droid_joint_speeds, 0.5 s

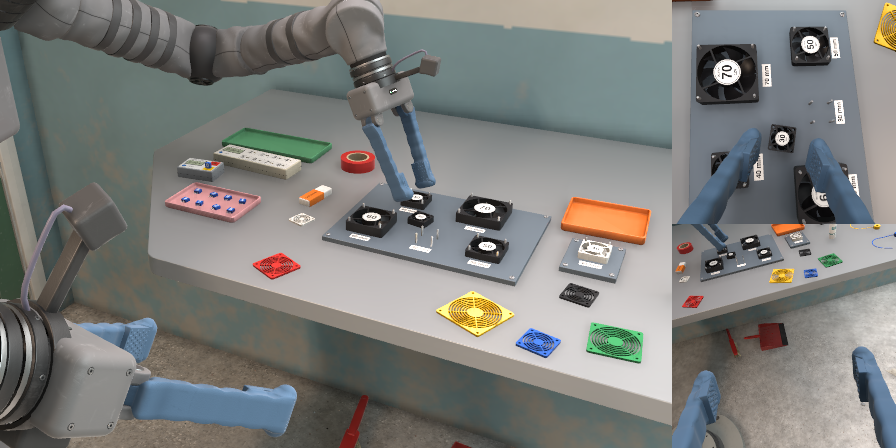R joints 37 65 -27 104 -92 79 -68, 546 -272 192, 31 75 -58, 93 -37 1, 124. L joints 38 52 -29 100 -148 99 -28, 606 349 68, 40 -20 -89, -42 -91 1, 44. Camera 747 -659 537, -22 86 -47, 97 24 -1

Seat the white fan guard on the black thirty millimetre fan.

[0.00, 0.00, 0.00, 0.00, 0.00, 0.00, 0.00, 0.00, 0.03, 0.01, -0.06, -0.03, 0.04, -0.05, 0.03, 0.67]
